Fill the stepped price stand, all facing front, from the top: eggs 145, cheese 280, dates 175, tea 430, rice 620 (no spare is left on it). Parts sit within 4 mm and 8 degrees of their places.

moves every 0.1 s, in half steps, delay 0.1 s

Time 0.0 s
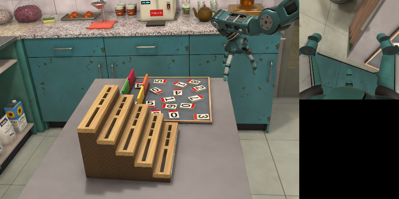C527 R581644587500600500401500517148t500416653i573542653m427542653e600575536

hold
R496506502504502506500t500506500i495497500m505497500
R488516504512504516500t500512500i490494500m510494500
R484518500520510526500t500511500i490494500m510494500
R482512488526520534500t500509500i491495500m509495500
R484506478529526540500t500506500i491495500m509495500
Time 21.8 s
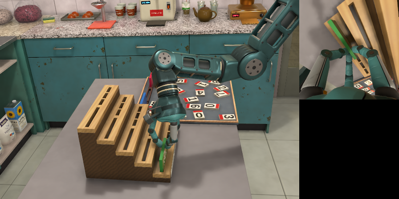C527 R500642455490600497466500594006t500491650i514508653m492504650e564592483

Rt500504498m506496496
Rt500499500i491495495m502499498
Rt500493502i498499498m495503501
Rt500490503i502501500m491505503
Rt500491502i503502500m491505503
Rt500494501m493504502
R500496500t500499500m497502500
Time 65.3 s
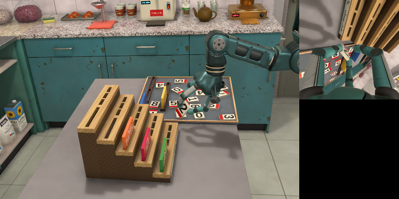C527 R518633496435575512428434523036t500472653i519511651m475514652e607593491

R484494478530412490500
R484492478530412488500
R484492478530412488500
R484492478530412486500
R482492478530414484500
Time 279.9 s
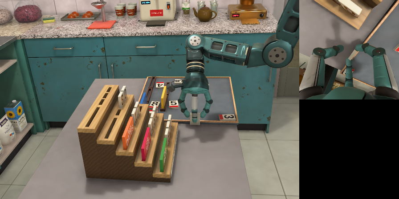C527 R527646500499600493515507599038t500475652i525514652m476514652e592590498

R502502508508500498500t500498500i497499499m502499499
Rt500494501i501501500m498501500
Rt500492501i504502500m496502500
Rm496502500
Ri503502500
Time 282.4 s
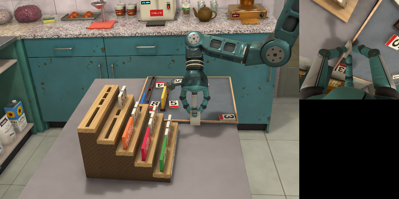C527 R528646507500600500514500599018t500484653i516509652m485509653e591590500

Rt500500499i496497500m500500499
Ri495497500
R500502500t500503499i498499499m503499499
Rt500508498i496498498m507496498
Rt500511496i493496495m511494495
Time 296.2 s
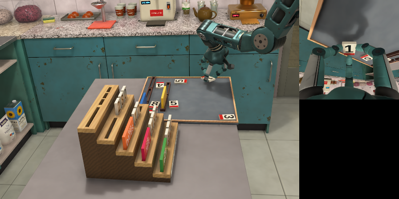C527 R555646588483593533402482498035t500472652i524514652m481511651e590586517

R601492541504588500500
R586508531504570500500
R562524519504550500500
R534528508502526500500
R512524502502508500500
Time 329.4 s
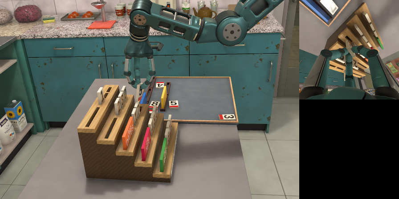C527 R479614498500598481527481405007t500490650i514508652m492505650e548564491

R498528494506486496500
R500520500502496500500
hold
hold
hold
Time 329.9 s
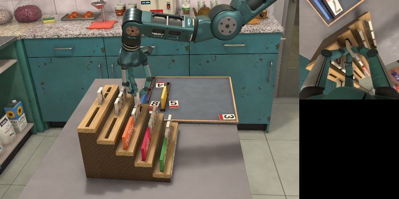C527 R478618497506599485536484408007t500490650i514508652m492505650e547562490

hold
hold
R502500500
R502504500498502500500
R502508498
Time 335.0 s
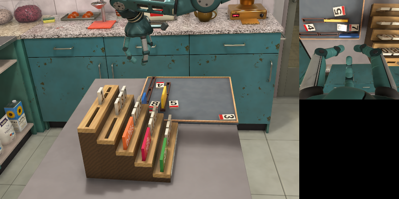C527 R482604532500600500438500421030t500477652i520512653m480512652e536546506

R500544500e498536500
R498538500e498536500
R500538500e498538500
R500538498e500538500
R500534500e500536500
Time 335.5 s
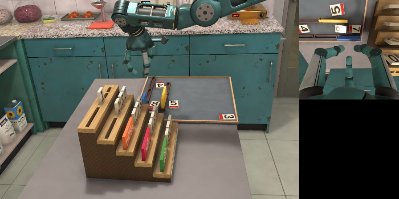C527 R482616532500600500438500421030t500477652i520512653m480512652e536557506

R500534500e500536500
R500536500e500536500
R500536500e500536500
R500534500e500536500
R500534500e500536500
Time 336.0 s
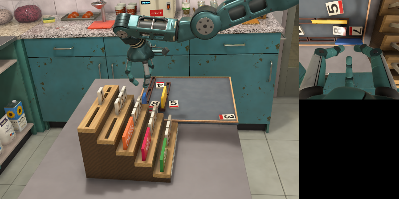C527 R482626532500600500438500421030t500477652i520512653m480512652e536567506

R500536500e500536500
R500534500e500536500
R500534500e500536500
R500530500e500536500
R500518500e500530500
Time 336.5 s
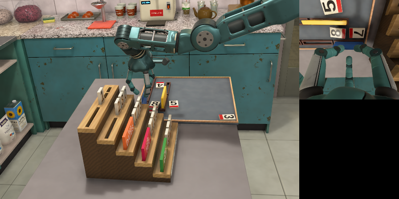C527 R482636532500600500438500421030t500477652i520512653m480512652e536577506

Re500516500
hold
hold
hold
hold
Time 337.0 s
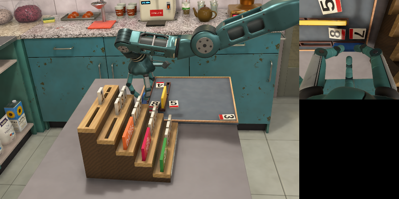C527 R482638532500600500438500421030t500477652i520512653m480512652e536581506

R500508500
R500514500t500503500i497498500m502499500
R500518500t500502499i497498499m503499499
R500518500t500505498i493496497m507496497
R502518500t500500501i499500500m501500500
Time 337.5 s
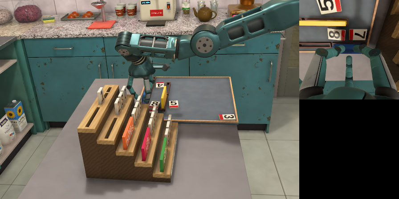C527 R482641532500600500438500421025t500479652i518510652m481511652e536581506

R502516500t500502500i497498499m503498499
Rt500499501i501501502m499501502
Rt500505500i498499501m502499501
Ri498499501m502499501
Rt500505500i496498500m504498500
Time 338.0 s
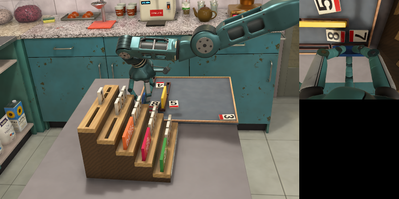C527 R482644532500600500438500421019t500482652i515509653m484509652e536581506

Rt500505500i495497500m504498500
Rt500505500m502499500
Rt500501499i498499499m502499499
Rt500503497i495497496m507496496
Rt500506496i491495494m512493494
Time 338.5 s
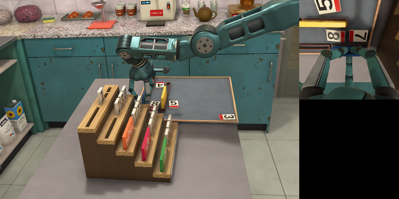C527 R482644532500600500438500421012t500487652i511506653m486508653e536581506

Rt500508496i489494493m513492493
R498498500
R496496500
R496484500
R496472500
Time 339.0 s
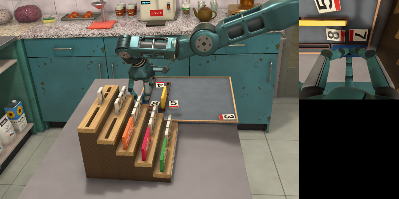C527 R481643532500600500438500421006t500491650i508504650m486508653e535580506

R488460502502502508500
R474456502504504518500
R464466500508512534500
R458478495509518550500
R462482492509524558500
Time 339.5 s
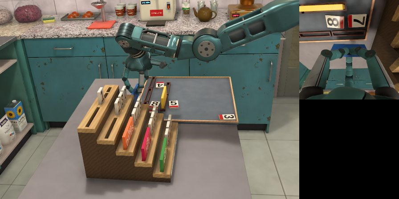C527 R474633532480598505434490425006t500491650i508504650m486508653e537584505

R472474484507532566500
R484468476505538570500
R498458468499546574500
R509448460493552576500
R515444454487558574500
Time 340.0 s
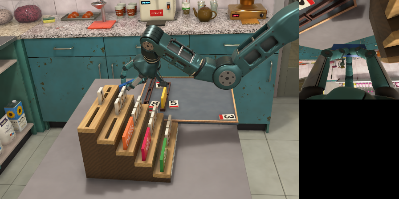C527 R468624527430567526431448450006t500491650i508504650m486508653e552606498

R517442448481560570500
R517448440477562562500
R513458434475562556500
R509462430473562552500
R509464426471560550500
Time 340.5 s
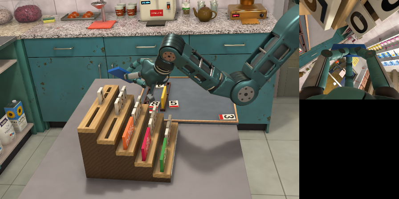C527 R472609511427530561460408497006t500491650i508504650m486508653e561614485

R511462422469562546500
R509462420465562544500
R501466418455560539500
R491470416446558533500
R481474414434556519500
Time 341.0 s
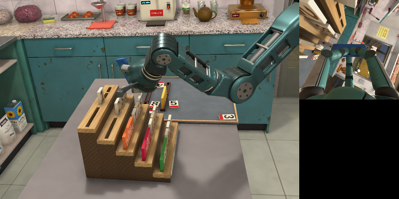C527 R474600489459533585510409540006t500491650i508504650m486508653e553603468

R473478416424550507500
R469482422416546499500
R465488426412540495500
R459496429410538493500
R457506435412538491500
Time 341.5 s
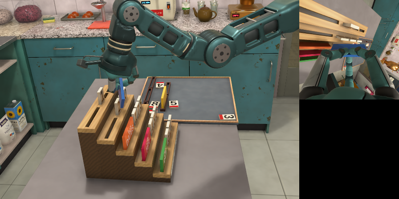C527 R467596465492586551541456580006t500491650i508504650m486508653e535574466

R459526449418536489500
R464548468428532489500
R476556486452522493500
R488550498478510498500
R496532502494504500500
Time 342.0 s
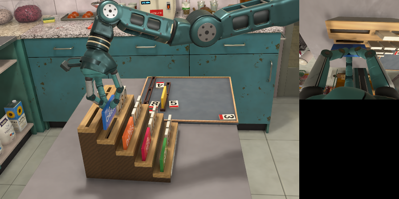C527 R459607453508600494562500579006t500491650i508504650m486508653e529563479

hold
hold
hold
hold
hold
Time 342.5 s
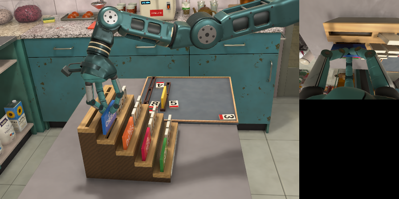C527 R459609453507599493562501578006t500491650i508504650m486508653e530565480

hold
R500504500
R502508502
R502510502
R500508502
R500506504
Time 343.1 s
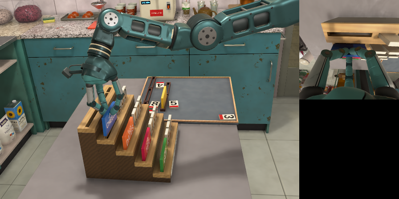C527 R459611454507599493562501578006t500491650i508504650m486508653e530566480

R500504506
R500504504
R502504504
R502508502502498500500
R500510500504498500500
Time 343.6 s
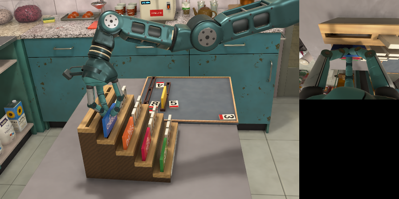C527 R459612455507599493562501578006t500491650i507504650m486508653e530567480

R498510498506500498500
R498510496506500498500
R500508496508500500500
R500506498
R500504500
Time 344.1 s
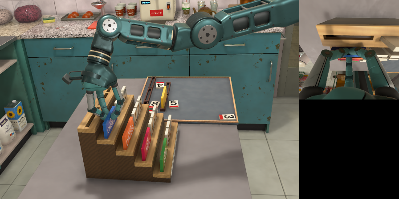C527 R459615454508600498562496579006t500491650i507504650m486508653e530564478

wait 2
Rt500503498i494497497m512493493
Rt500498500i500500499m506496496
Rt500492502i507504502m500500499
Rt500490503i510505503m498501500
Rt500491502i510506503m498501500
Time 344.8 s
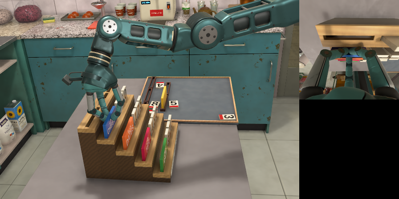C527 R459615454508600499562496579009t500488650i509505650m485509652e530564478

R500500500t500496501i507504502m498501500
hold
Ri506503502
hold
Ri506503502
hold
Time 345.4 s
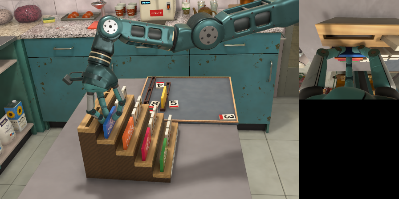C527 R459615454508600499562496578022t500480653i516509652m483510652e530565478

Ri506503503
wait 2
R496500502i506503502
R496490502e498480502
R496474502e498464502
R498458500e498452500
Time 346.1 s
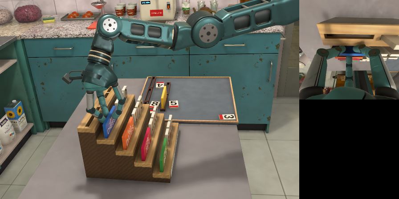C527 R459613454508600499562496578025t500480653i519511653m483510652e530563478

R500448500i499500500e498450500
R502438500i496498499e498448500
R502446500e498452500
R500452500i497498499e500452500
R500456500i498499499e500454500
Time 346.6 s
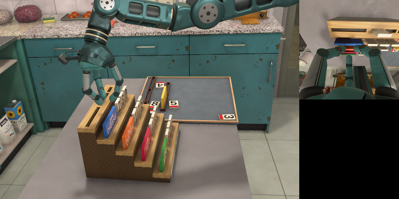C527 R459599454508600499562496579024t500480653i518511653m483510652e530550478

R500456500e500454500
R500462500e500456500
R500472500e500462500
R502486500
hold
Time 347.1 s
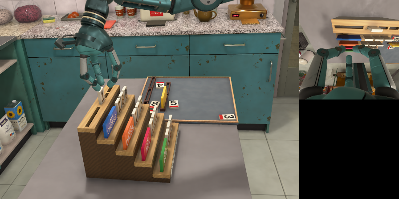C527 R459589454508600499562496579023t500480653i517510653m483510652e530538478

hold
hold
hold
R506508518500506496500t500499500i502501500m499501500
R515520540500512494500t500497500i503502500m497502500
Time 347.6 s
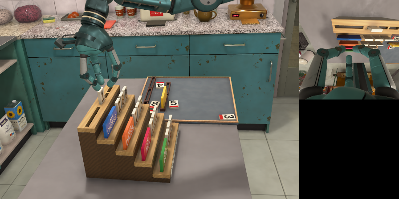C527 R459589454508600499562496578023t500480653i517510653m483510652e530538478

R527534572500520492500t500497500
R537546600502526490500
R547552613502532492500
R553552615502534496500
R557550613502534498500
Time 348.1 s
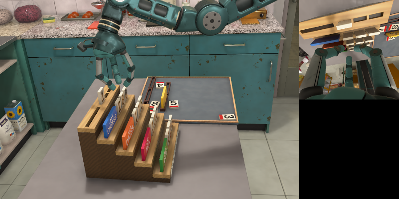C527 R468601478515599497578490561030t500477653i520511653m480512652e536558489

R559548613504536500500
R557550613504538502500
R555552613504538504500
R555552613506538504500
R555554613506538506500
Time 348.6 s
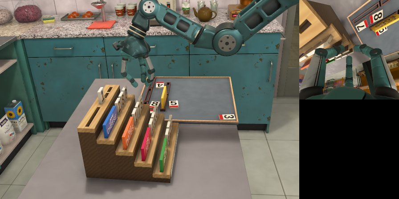C527 R484615509511599495595491530030t500477653i520511653m480512652e552579503

R555554611506538508500
R557554609508540508500
R557558603508538508500
R551562591508534508500
R535558558506522506500
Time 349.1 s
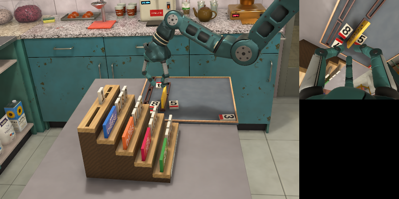C527 R499630539502600498600498493030t500477653i520512653m480512652e570592511

R518548526504510502500
R504526506
R500508500
hold
hold
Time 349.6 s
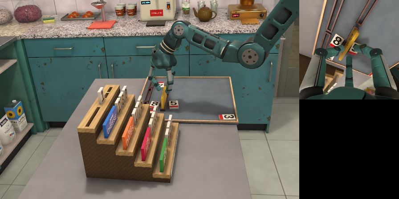C527 R503639545500600500599500486030t500477653i520512653m480512652e576595511

R500504500
R500512500t500503500i497498500m502499500
R498518498t500503499i497498499m503498499
R498518498t500506498i492496497m507496497
R500516500500502500500t500501500i499500500m500500501
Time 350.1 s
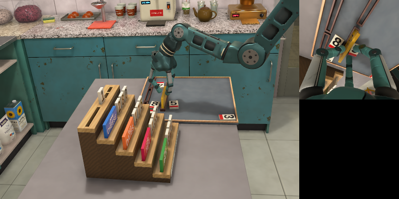C527 R502641545500600500599500486024t500480652i517510652m482510652e577595511

R500514500t500502499i497498499m503499499
Rt500500501i501501501m499501501
Rt500503501i498499501m503498501
Ri498499501
Rt500504500i497498500m503498500
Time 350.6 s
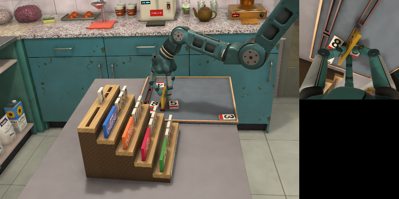C527 R502644545500600500599500485018t500483652i515508652m485509652e577595510

Rt500505500i496498500m505497500
Rt500501500i499500500m505497500
Rm505497500
Rt500505497i495497497m504497497
Rt500510496i491495495m508495494
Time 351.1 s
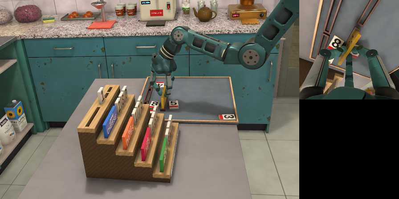C527 R502644545500600500599500485013t500484653i513507653m489507654e577595510

Rt500513494i488493493m512493492
R498500500m511494493
R496496500i492495496m509495495
R498484500i494496496
R500470502500498500500i494496497m507495496
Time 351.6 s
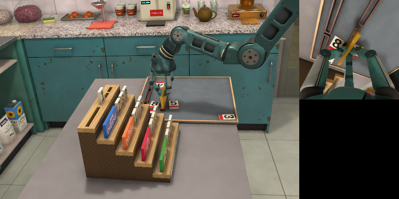C527 R502643545500600500599500485007t500484653i508505650m491505651e577595510

R508456510498490500500
R520452520498476498500
R545466543496450498500i494496497m506495496
R571484561496426500500i494496497m506494496
R585498571494412504500i494496497m506494496
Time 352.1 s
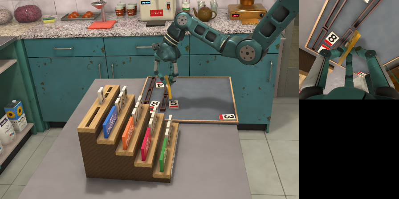C527 R509633552501600499599499513007t500484653i508505651m491505651e577594515

R589508571494408508500i494495497m506494496
R581522561494418512500i494495496m506494496
R567536547496434512500i495495496m505494496
R540540527498462506500t500513493i495495496m505494496
R514536508500486502500i495495496m505493496
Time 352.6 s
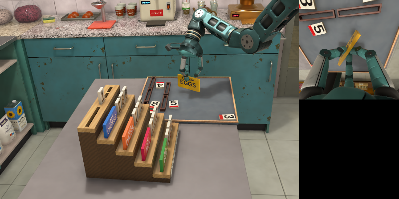C527 R531640567494600493564509576007t500484653i508505650m491505651e583589531

R502526500i495495497m504493497
R500516498i495495497m504493497
R500508500t500514494i495495497m504493497
R500502500i495495497m504493497
Rt500514493i496495497m504493496
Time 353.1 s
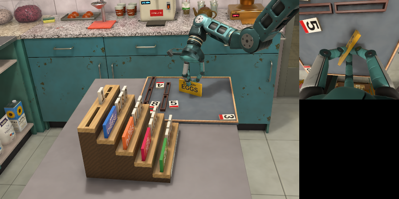C527 R531644567494600493563509577007t500485653i508505650m491505651e584589531

Ri496495497m504493496
Rt500511495i497496498m503494497
Rt500504498i499499499m501498499
Rt500499500i501500500m499500500
Rt500499500i501501500m499501500
Rt500499500i502501500m498501500
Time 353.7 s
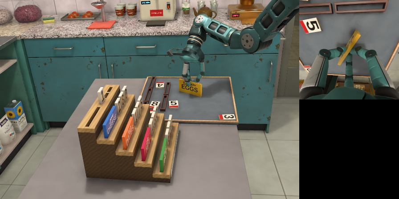C527 R531644567494600493563509577009t500483653i509505650m491505651e584589531

Rt500498499i503502500m497502500
Rt500495500i506504501m493504501
Rt500493499i508505501m491505501
Rt500496499i507504501m493504501
Ri505503501
